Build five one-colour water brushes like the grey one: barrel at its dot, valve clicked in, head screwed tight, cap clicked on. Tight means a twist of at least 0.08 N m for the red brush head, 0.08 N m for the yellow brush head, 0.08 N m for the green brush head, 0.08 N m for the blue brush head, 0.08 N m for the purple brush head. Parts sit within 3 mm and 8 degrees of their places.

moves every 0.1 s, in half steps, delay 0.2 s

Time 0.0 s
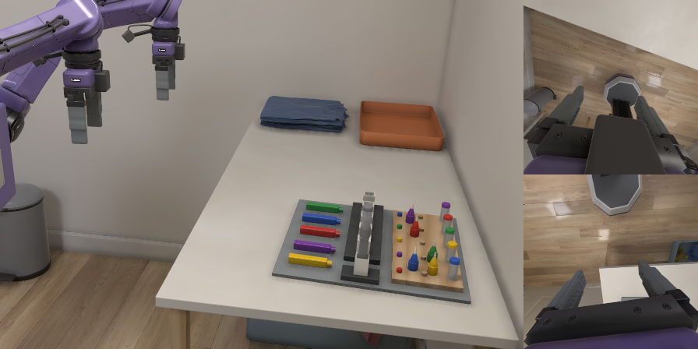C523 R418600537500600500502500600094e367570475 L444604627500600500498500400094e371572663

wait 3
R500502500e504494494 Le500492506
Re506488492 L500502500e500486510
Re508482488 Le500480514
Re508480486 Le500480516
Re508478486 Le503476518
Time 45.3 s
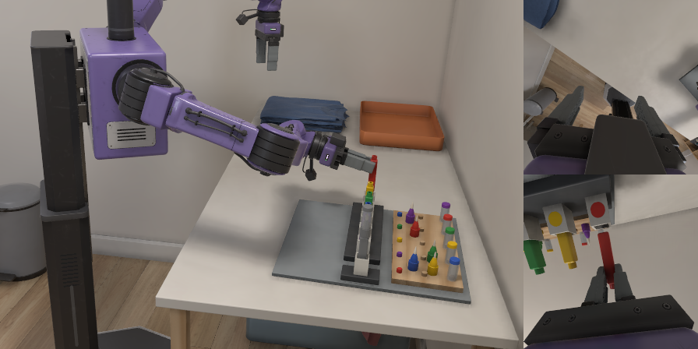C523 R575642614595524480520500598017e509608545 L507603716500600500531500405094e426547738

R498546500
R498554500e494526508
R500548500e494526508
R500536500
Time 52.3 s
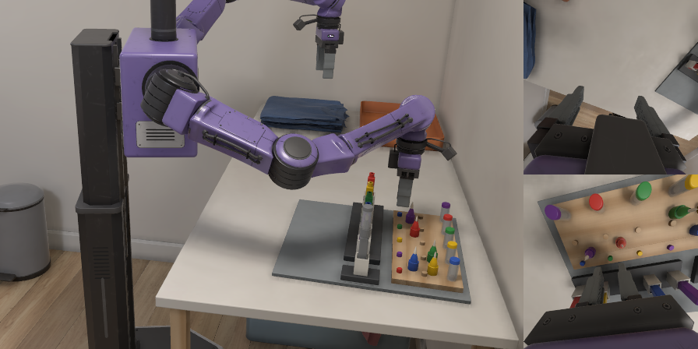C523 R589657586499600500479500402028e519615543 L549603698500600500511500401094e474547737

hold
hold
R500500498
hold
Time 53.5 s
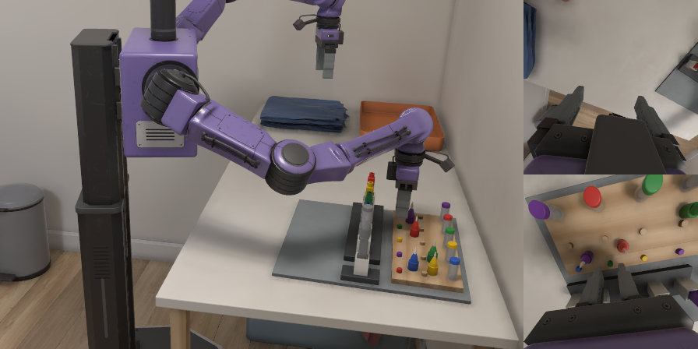C523 R589662586500600501479500402028e518617543 L549603698500600500511500401094e474547737

R500528500
R500516500
hold
hold
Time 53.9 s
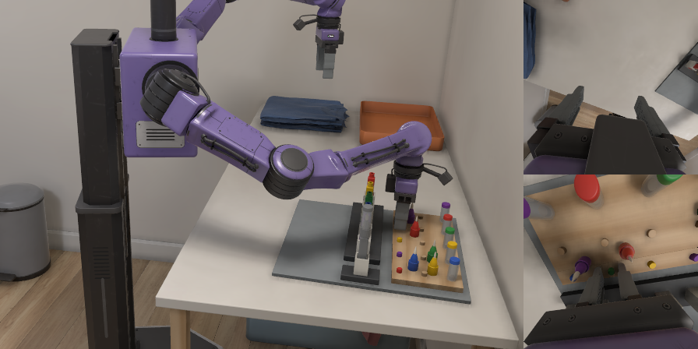C523 R590670586500600500479500402028e517620545 L549604698500600500511500401094e474547737

hold
R500498500498500500472
hold
hold
hold
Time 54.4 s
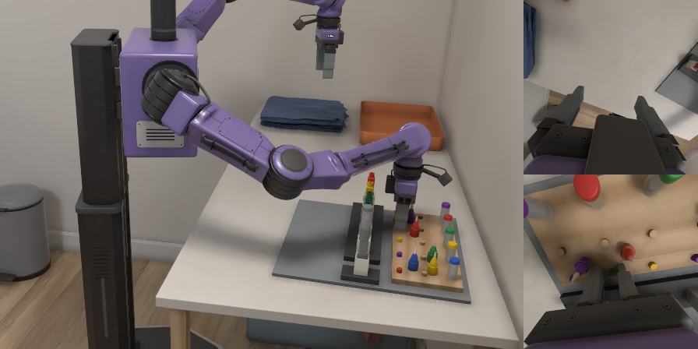C523 R590670587500600500479500402014e517620545 L549604698500600500511500401094e474547737

R500492500
R500474500
R498460500
R494452498
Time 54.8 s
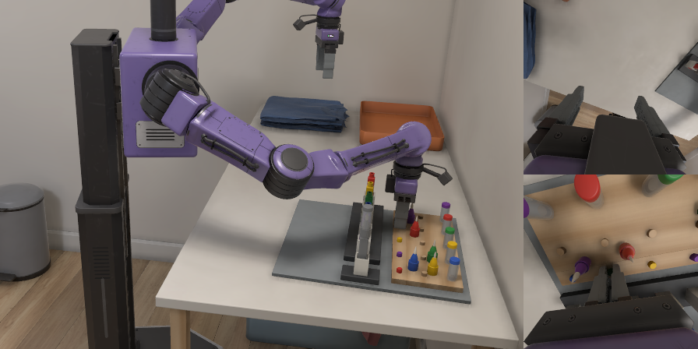C523 R590669587500600500479500402011e517619545 L549604698500600500511500401094e474547737

R486444498
R476424497
R458410493
R442402492
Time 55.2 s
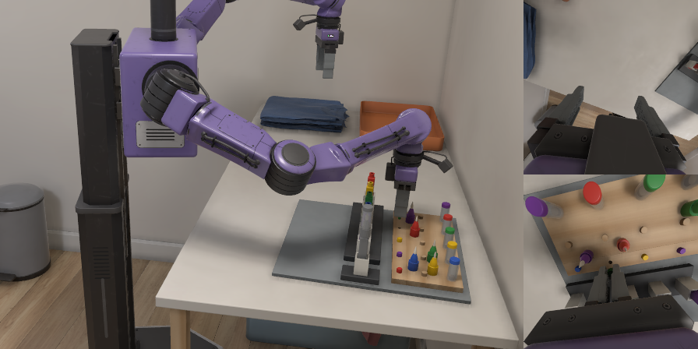C523 R588661586500600500479500402011e518617543 L549604698500600500511500401094e474547737

R426414490
R418432488
R422460488500500502500e472482441
R438484490e477488455
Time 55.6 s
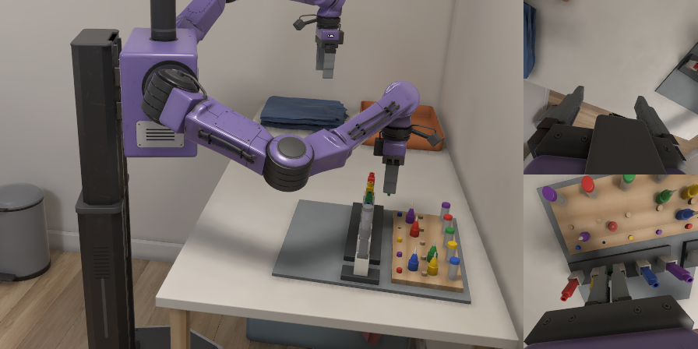C523 R578645585501600500479500402011e516611534 L549603698500600500511500401094e474547737

R460500493
hold
R494504500
hold
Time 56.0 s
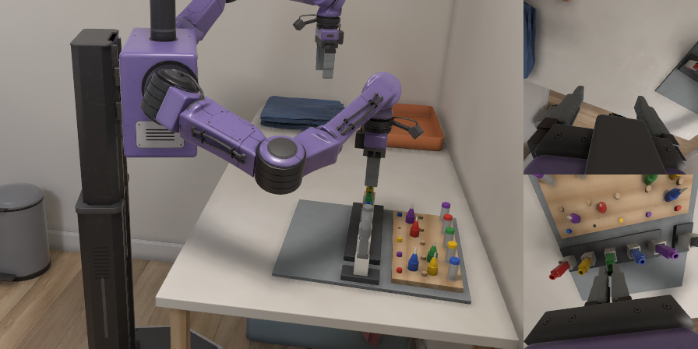C523 R568642583500600500479500402011e512608526 L549603698500600500511500401094e474547737

hold
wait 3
R502502500
R504504500
R504508500502500500500
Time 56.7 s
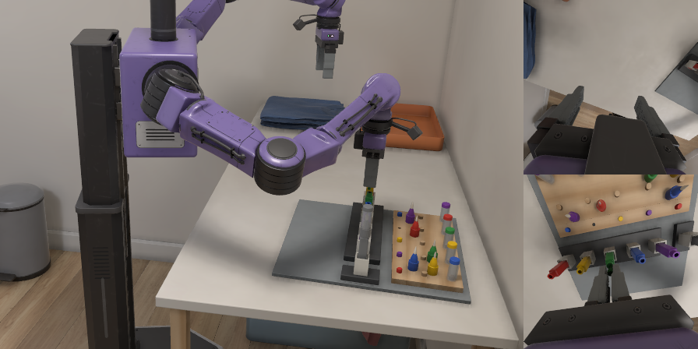C523 R568642583500600500479500402011e512609525 L549603698500600500511500401094e474547737

R502512502
R502512502
R500510500
hold
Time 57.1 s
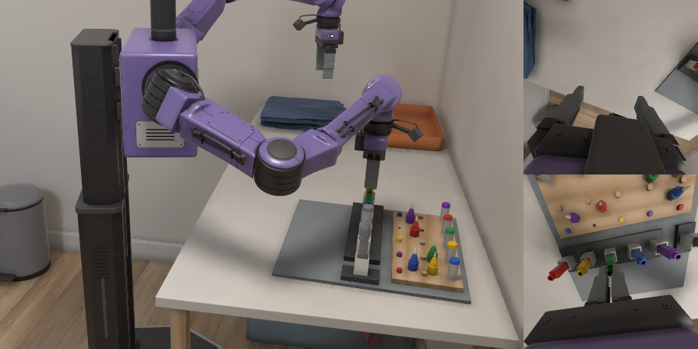C523 R569643584500600500479500402011e512609525 L549603698500600500511500401094e474547737

hold
hold
R500504500
R500508500
R500514500
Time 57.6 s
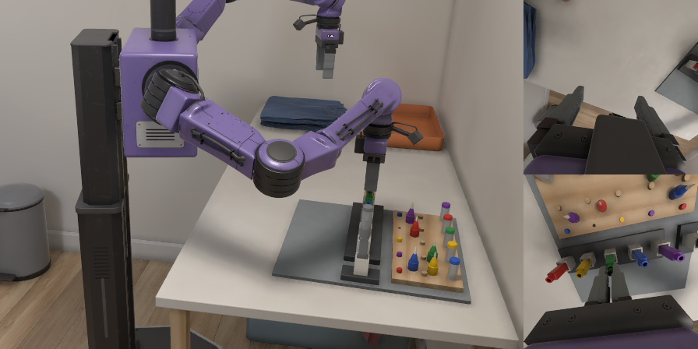C523 R569644584500600501479501402011e511610525 L549603698500600500511500401094e474547737

R500516500
R500516500
R500518500
R500516500
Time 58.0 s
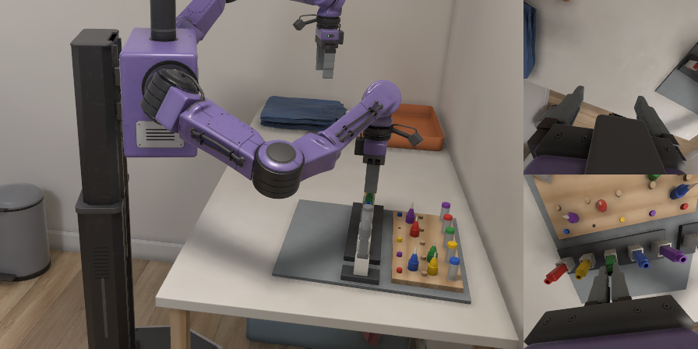C523 R569646584500600501479501402011e511611525 L549603698500600500511500401094e474547737

hold
hold
R500508500500500500500
R500502500500500500516
R502500500
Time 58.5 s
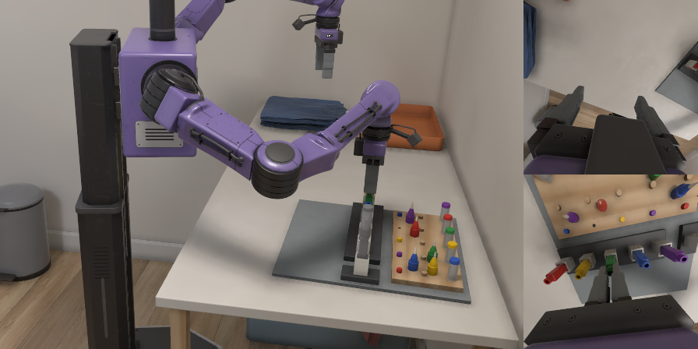C523 R569646584501600501479501402011e511611525 L548603698500600500511500401094e474547737

hold
hold
R498496500
R502486496
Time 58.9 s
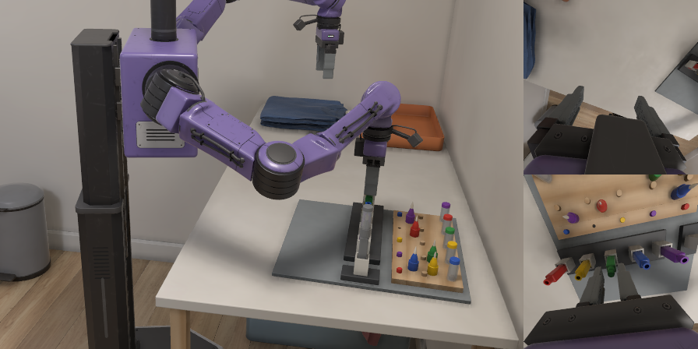C523 R569646584501600501479501402027e511611525 L549604698500600500511500401094e474547737

R512474490
R531468473
R549476459
R564508446
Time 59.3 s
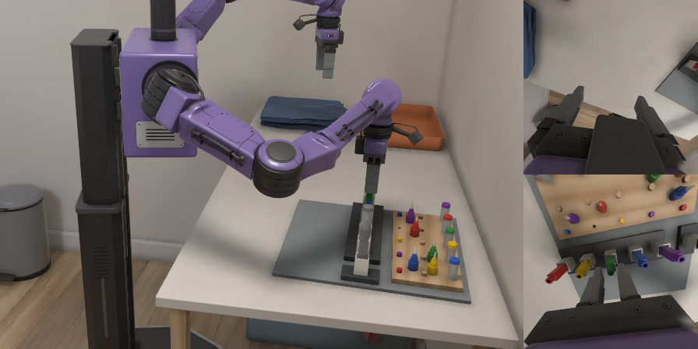C523 R569644583501600501479501402027e511610525 L549603698500600500511500401094e474547737

R568544442
R563580450
R549596461
R531586475500500500500
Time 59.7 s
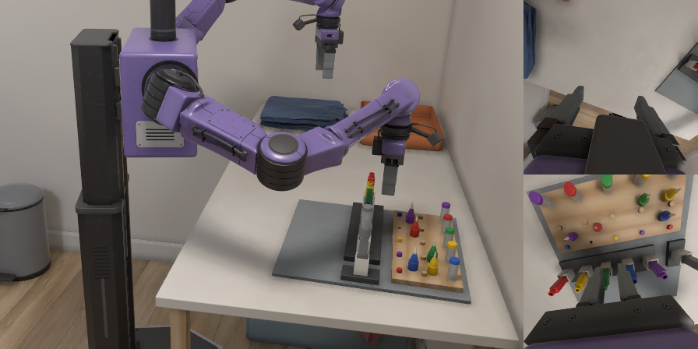C523 R580645574500600501479501402027e513608527 L549603698500600500511500401094e474547737

R516564486e496532514
R506536496
hold
hold
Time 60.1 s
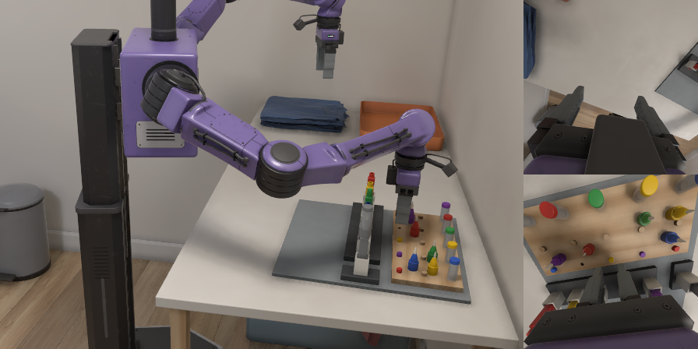C523 R586659569500600501479501402027e512613529 L549603698500600500511500401094e474546737

hold
hold
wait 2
R500522500498500500500
R500542500
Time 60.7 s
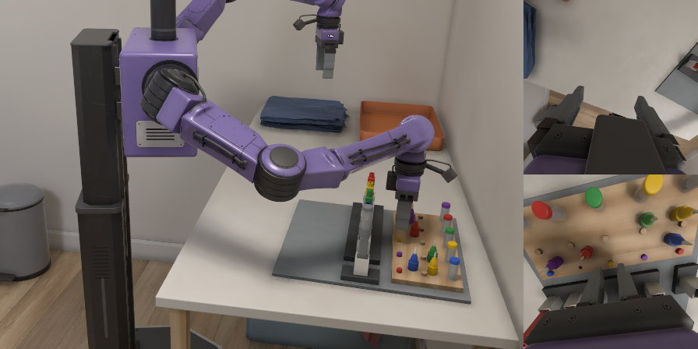C523 R586660569500600501479501402027e512614529 L549603698500600500511500401094e474546737

R500554502
R500546500
R500530500
R500516498500500500474
